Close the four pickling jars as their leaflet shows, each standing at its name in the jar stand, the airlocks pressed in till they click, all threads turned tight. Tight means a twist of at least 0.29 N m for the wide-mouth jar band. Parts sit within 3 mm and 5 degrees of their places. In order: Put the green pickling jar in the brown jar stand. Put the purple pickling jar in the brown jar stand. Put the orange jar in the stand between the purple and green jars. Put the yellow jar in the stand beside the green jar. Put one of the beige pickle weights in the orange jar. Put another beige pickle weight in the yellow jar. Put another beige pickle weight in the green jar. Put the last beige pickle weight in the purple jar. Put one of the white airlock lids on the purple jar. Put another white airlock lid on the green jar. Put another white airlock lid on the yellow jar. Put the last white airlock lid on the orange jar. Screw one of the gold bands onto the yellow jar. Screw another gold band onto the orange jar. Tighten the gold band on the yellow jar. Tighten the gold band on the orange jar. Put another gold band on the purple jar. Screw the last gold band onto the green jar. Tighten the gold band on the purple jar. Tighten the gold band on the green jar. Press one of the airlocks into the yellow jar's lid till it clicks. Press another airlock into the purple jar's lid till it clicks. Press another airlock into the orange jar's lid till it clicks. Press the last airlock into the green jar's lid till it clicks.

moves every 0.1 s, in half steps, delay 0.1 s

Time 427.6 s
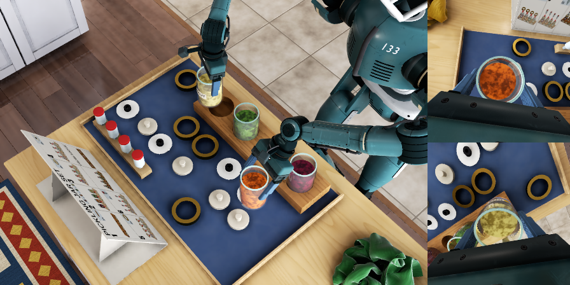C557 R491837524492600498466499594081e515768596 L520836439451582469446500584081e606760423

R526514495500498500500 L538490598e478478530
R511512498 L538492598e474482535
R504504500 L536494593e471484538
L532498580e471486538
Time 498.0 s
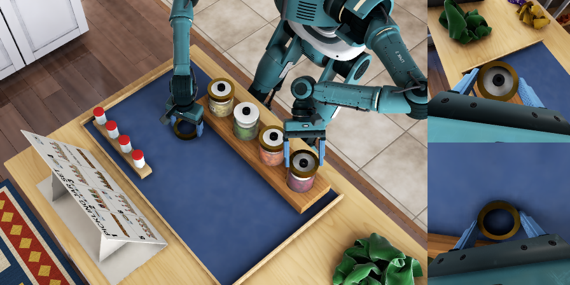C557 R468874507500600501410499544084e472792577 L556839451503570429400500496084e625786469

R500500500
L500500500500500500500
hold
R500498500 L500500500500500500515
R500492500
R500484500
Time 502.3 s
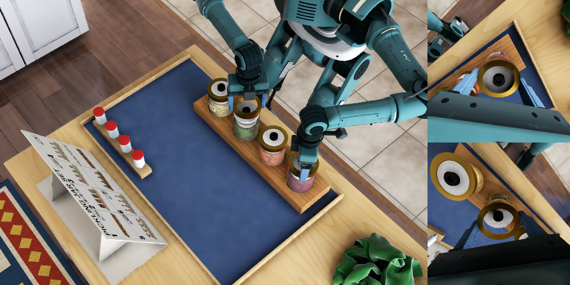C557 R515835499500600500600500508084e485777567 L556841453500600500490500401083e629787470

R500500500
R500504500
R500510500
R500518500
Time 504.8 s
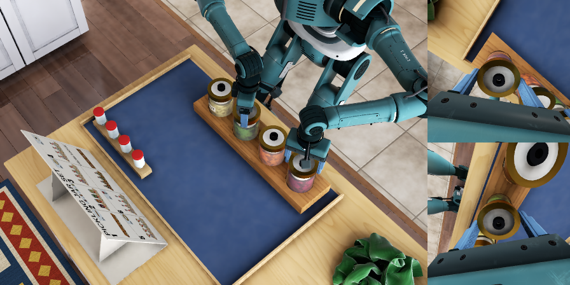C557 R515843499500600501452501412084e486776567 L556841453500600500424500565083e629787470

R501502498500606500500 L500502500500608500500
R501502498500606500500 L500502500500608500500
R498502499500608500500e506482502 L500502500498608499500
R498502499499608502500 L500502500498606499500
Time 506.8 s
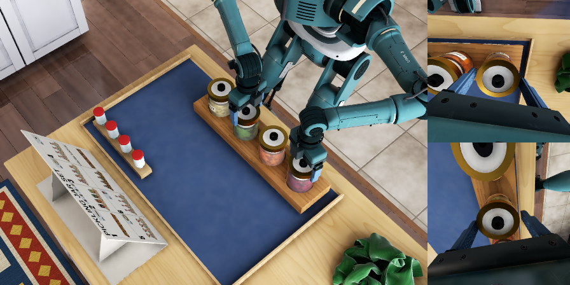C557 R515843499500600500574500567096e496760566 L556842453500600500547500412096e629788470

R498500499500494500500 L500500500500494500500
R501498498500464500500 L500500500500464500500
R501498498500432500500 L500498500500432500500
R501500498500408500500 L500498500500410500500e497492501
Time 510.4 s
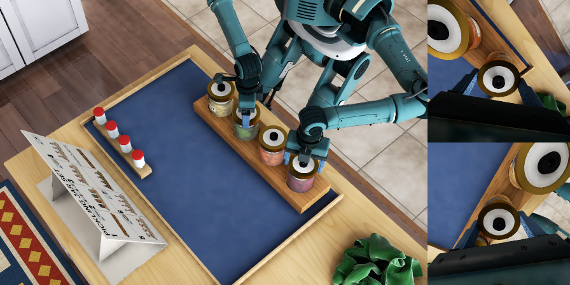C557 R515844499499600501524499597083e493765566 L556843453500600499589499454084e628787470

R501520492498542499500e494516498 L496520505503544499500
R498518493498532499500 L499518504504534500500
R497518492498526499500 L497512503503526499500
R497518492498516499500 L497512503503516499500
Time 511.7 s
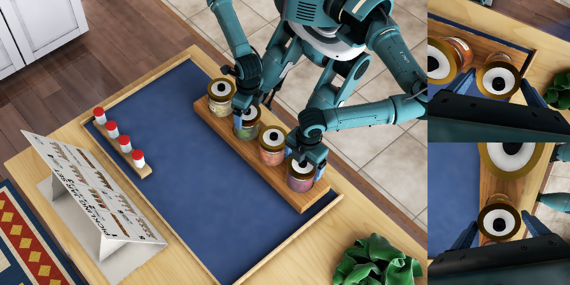C557 R515844499500600500549500587096e492765566 L556844453500600500572500431097e629788470

L500498500
R500490500 L500488500
R497476501 L497474501
R482462502499494504500 L489458502499488504500
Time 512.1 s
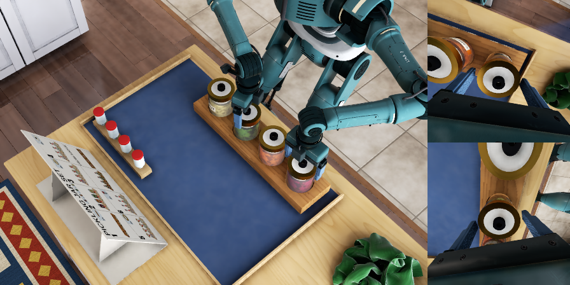C557 R515841499499600499549501587096e492763567 L555840453500600500573500432097e629787470

R461456502495488507460 L473450503496474509460
R432464504492480510460 L447450505495460513460
R410476507491474512460 L419458510496450518460
R395486507491472514464 L401470512499444521466
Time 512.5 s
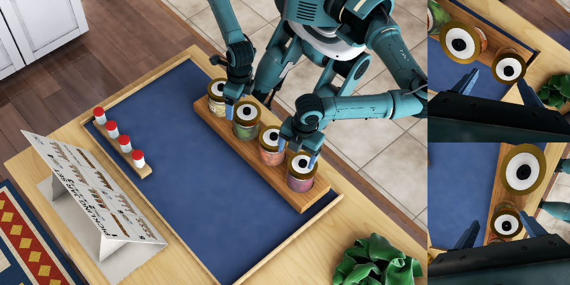C557 R502834500493600494537508593078e486759573 L545831454491600496588506453076e623784468

R390492508490472515500 L395484512500442522500
R390496508492472516500 L393492511502442524500e435490490
R390500508492472516500 L393496513503444525500e434488494
R390504508493472519500 L393500513503444525500
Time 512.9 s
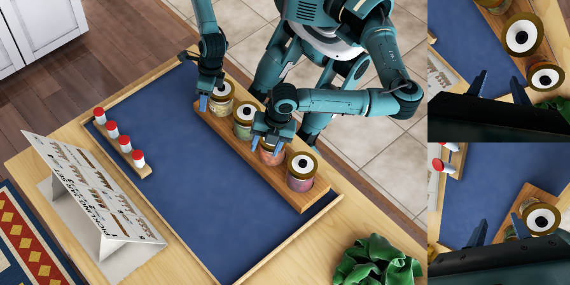C557 R475833502483597484512518598051e477758582 L519828457476597489597524500051e608782466

R389508510493472519500 L393506513505444526500
R392508508493472519500 L393510513509446527500
R392510508495474519500 L393512511511446528500
R392510508495474519500 L395514512513446528500
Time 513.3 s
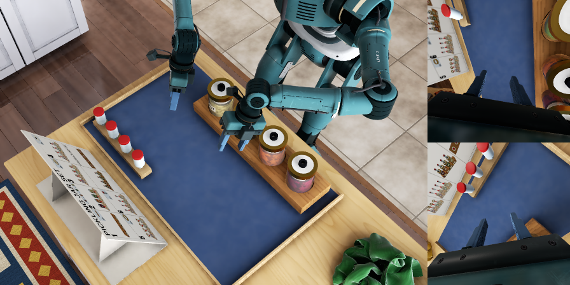C557 R451835505473593476488522597051e469762589 L496830460464592484583540540051e592783467

R392512508497474520500 L395516512514448531500
R390514508496474522500 L395516512516450532500
R392518508496474522500 L395518512516450532500
R392518508498476523500 L395520512518450530500
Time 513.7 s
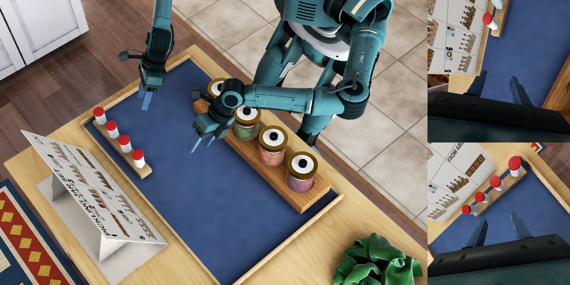C557 R427839507465588468466520592051e463768595 L473833463451584478551548571051e577788471

R394520509497476525500 L395522512520452531500
R399522507497476525500e486534508 L395522512523454534500
R405524507499476525500 L397524512523454534500
R421524505499476525500 L402526510525456535500
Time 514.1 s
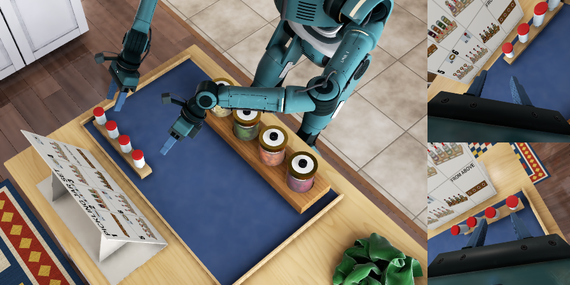C557 R408843509457582461449513585051e460776597 L453838465442577474516543589051e560794479

R439524503499478525500 L409528508527458536500
R461520500501478526500 L425526506529458537500
R478516500502480524500e492520514 L442524506529460537500
R490510498500486517500 L463522501529462537500
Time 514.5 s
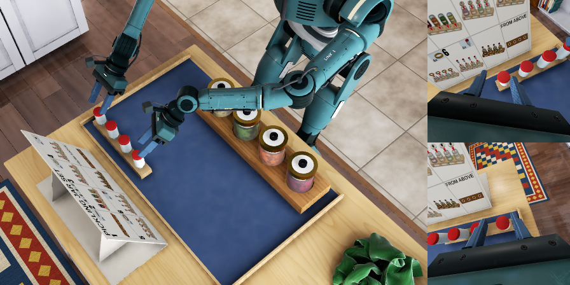C557 R398848510449573454433501574051e458782598 L436844467431565469474518595051e549802490

R496506499498494510500 L477518500530466535500
R501502498500498504500 L491512496522476526500
L496506499511486515500
L501502498504494506500
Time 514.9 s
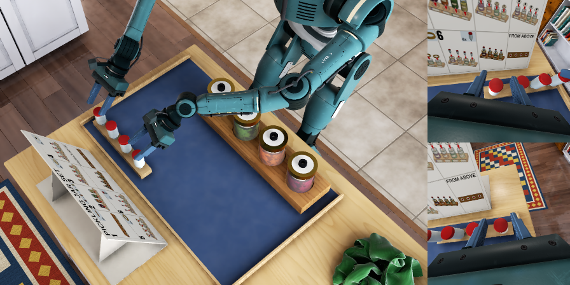C557 R398848510448571453432498573051e458783599 L433846467426558466459501591051e548807492

hold
hold
hold
R500512500 L500514500
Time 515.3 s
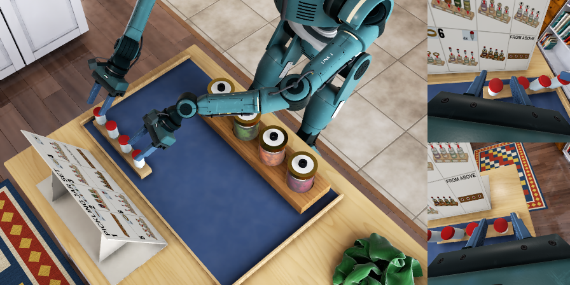C557 R398848510448571453432499573051e458783599 L434846467426558466458500591051e549807491

R501526498e499524502 L500528500
R501544498e498540499 L500546500
R497554501e501538496 L500554500
R497552501 L499550502
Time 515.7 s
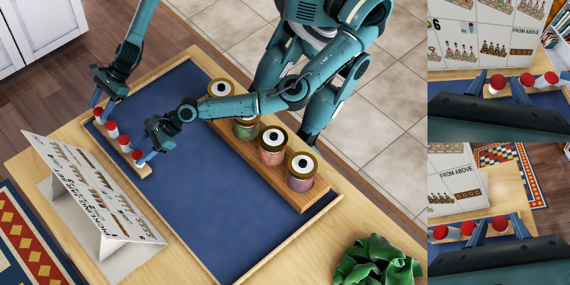C557 R398857510448571453432499573051e458789598 L434855467426558466458500591051e548811494

R500540500 L500542500
R500526500 L500528500
R500516500 L500516500
R500508500 L500506500
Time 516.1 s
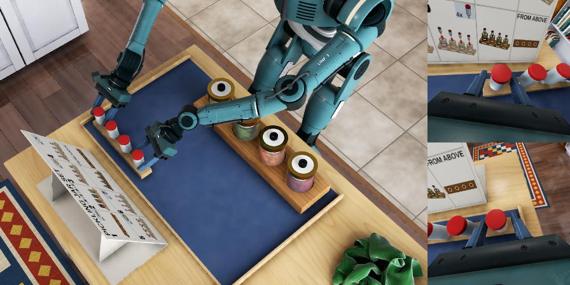C557 R398863510448571453432498573051e459793596 L434861467426558466458500591051e547814497

L500502500
hold
R500500500500500500467 L500500500500500500467
hold
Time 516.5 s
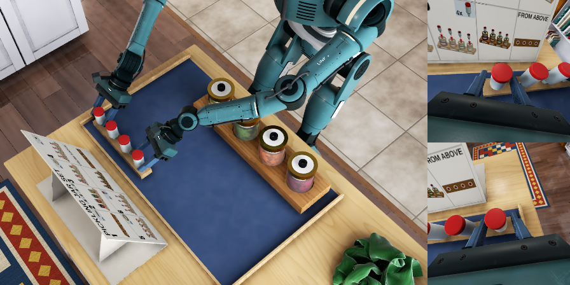C557 R398864510448571453432498573045e459794596 L434862467426558466458500591051e547814497

hold
hold
hold
hold
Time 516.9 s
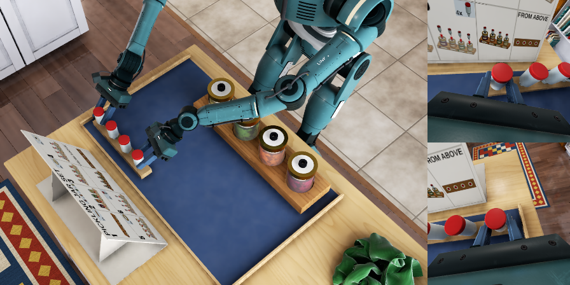C557 R398864510448571453432498573030e459794596 L434862467426558466458500591031e547814497

R500498500 L500498500
R500488500 L500488500
R504476501 L503474499
R516460502 L523466496500494500500
R533452504500498500500 L548464491500486500500e546486447
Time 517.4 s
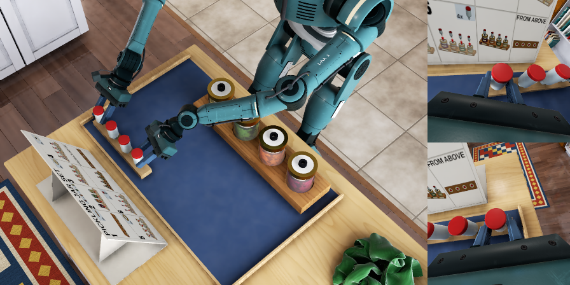C557 R399860510448571453432498573030e458790598 L434858467426558465458500591030e549813493

R557448507500496500500 L574464485500478500500
R577452512500496500500 L594464484500472500500
R589456512500496500500 L603464483500470500500
R596458513501494498500e498452529 L607464483500468500500
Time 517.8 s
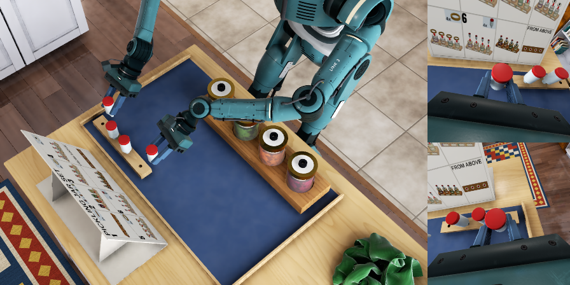C557 R412849511449571451430498572030e456779606 L451850464433557453443500582031e564811480

R598458513e502454522 L608464481500468500500
R598458513500496500500e504460519 L610462482500468500500
R598460511500496500500e506464513 L610462482500468500500
R598462511501496498500e508464507 L607462483501468498500
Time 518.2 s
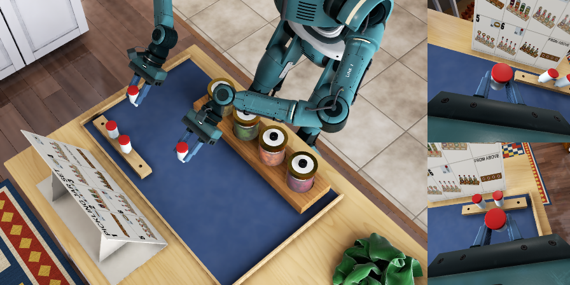C557 R433840514451571449428499569030e457769610 L475841460445557439425500567031e578809473

R598464511501496498500e510466502 L609464483501468498500
R598464511502494501500e512468496 L610462482501468498500
R600464512502494501500e514468490 L611462482500468500500
R602466513e516468485 L611464484500468500500
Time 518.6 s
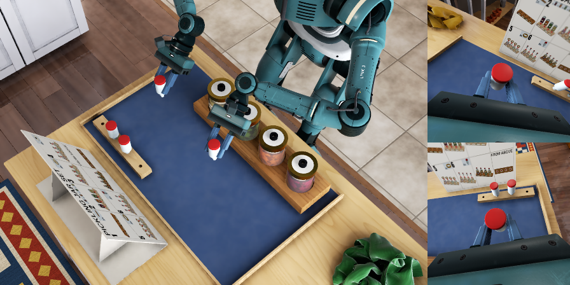C557 R457831516453571448425499566030e459762610 L501832456462557427411499545031e591806469

R602470513501496498500e519470479 L611466484501468498500e554468486
R600474512501496498500e523472474 L611468484501468498500e556448487
R598478513500496500500e525474469 L613472485501468498500e561446491
R594486512500494500500e526478465 L614476486501468498500e563452496
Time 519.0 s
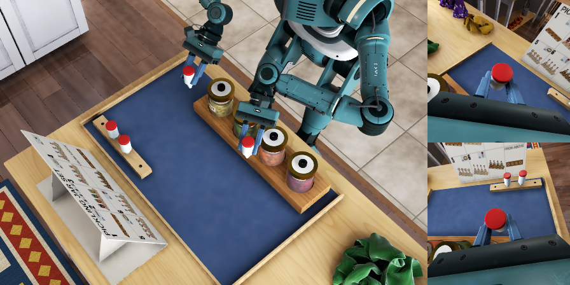C557 R479825519455571446423499564030e464756605 L525825453480557420403499524031e604797466

R580492509500494500500e523482466 L613480485501466498500e561466502
R563500509 L606484486501466498500e556472504
R545506506500496500500 L590492489501468498500e545474504
R529510502500494500500 L574500492501468498500e529480502
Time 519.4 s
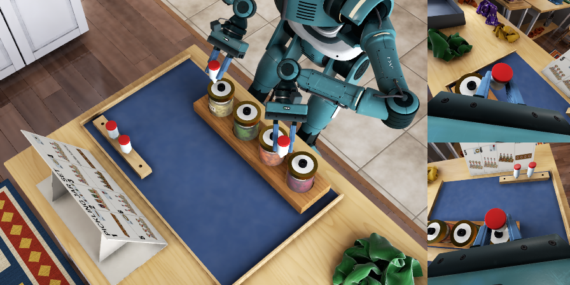C557 R492824520456571445422499562030e468753598 L545821451497557418400499503031e616791467

R513508500e503502493 L553506495503468499500e508472501
R504506500e501504498 L536510496500470500500e489456500
L520506499500478500500e483462500
L509502499500488500500e489478500
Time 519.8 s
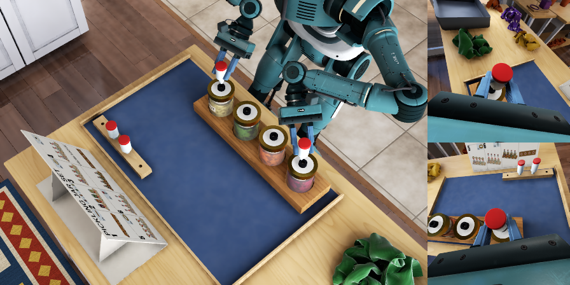C557 R495825520457571444420499560030e468754597 L556823450516557419402499480031e616784467

hold
hold
hold
R498508499 L499510502
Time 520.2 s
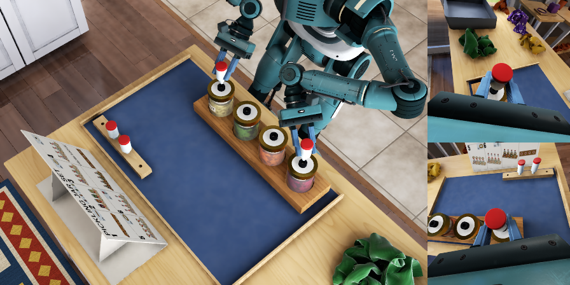C557 R495825520457571444420499560030e468754597 L556823450518557420402499478030e616782467

R498516499 L499520502e494500500
R498522499 L500522500e496492500
R500520500 L500520500e498492499
R500520500 L500522500e494498500
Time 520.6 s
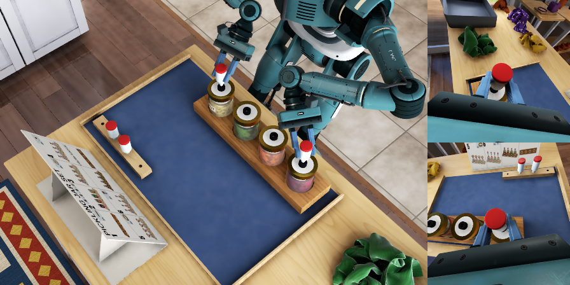C557 R495829520457571444420499560030e468756595 L556827450518557420402499478030e615782467

R500520500 L500522500e494496500
R500520500 L500520500e494496500
R500518500 L500518500e494496500
R500522500 L500522500
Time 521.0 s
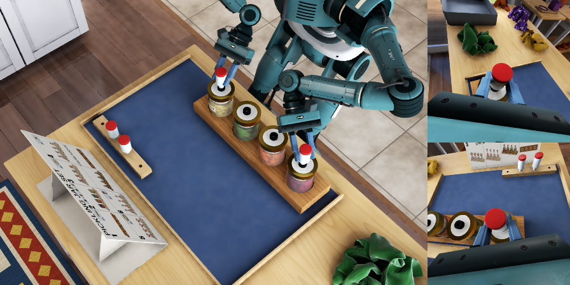C557 R495832520457570443420499560030e468758594 L556830450518556419402499478030e613780467

R500526500 L500526500
hold
R500522500 L498522499
R500510500 L498510499
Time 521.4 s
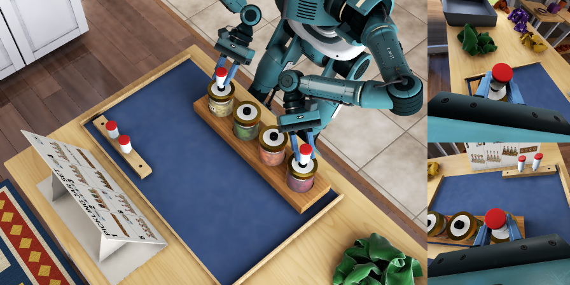C557 R495832520456569443420500560030e468758594 L556830450518555418403498478031e613780467

R500500500 L500500500
R500498500 L500498500
L500496500
hold
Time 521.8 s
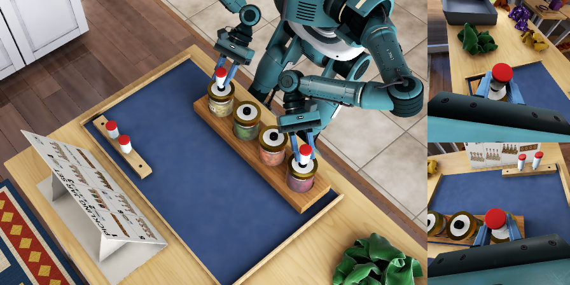C557 R495832520457571444420499560030e468758594 L556830450518557420402500478030e614781467

hold
L500500500
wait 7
R500498500500500500516 L500500500500500500516
hold
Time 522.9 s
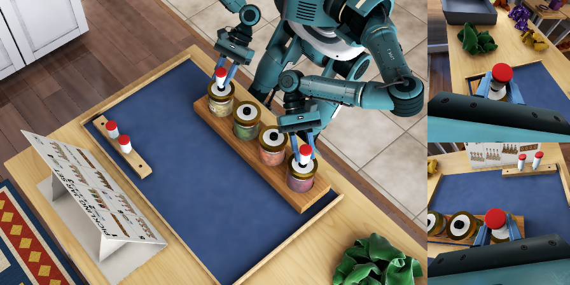C557 R495832520457571444420499560035e468758594 L556830450518557420402500478038e614780467

hold
hold
R500498500 L500498500
R500488500 L500490500
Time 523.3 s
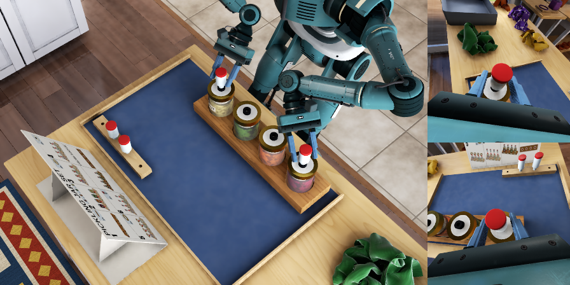C557 R495831520457571444420499560046e468758594 L556830450518557420402500478046e614780467

R500472500 L499478502
R500454500 L499464502
R494442500 L500454500
R469440491e499472538 L504446495507504498500
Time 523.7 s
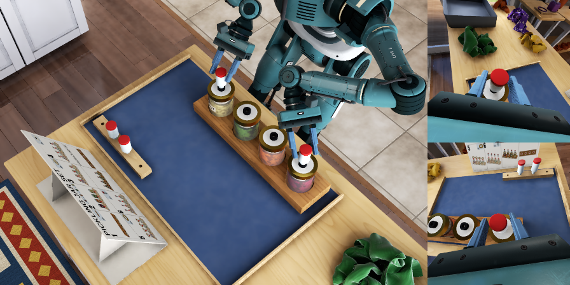C557 R494822520457571444420499560046e468754598 L556823450518557420402500478046e615778467

R443452481500500500505 L509442488514508497500
R420478474501502498500 L521454472520512493500
R406502471 L533470457524518492500
R402520470500502500500e478528518 L539480446528520494500
